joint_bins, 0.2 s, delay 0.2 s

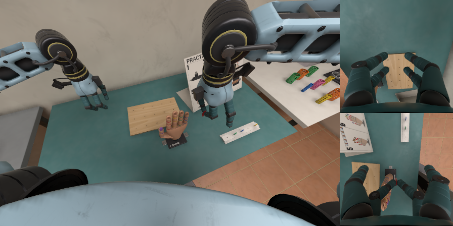R joints 122 32 -95 122 -67 98 60, 343 -98 279, 11 -21 -97, -89 -46 0, 112, tips 19 -66 131, 19 66 131, -19 8 131, -19 -8 131. L joints 117 80 -109 121 -82 94 59, 389 323 199, 0 0 -100, 95 31 0, 33, tips 19 24 131, 19 -25 131, -19 -24 131, -19 24 131. Torso joints 659. Base. Camera 123 8 567, 55 6 -83, 10 -99 0

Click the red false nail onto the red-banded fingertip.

126 104 128 114 128 124 137 255 128 128 128 128 128 128 128 128 128 128 128 128 128 128 128 128 128 128 128 74 128 128 128 128 128 128 128 128 128 128 128 128 128 128 128 128
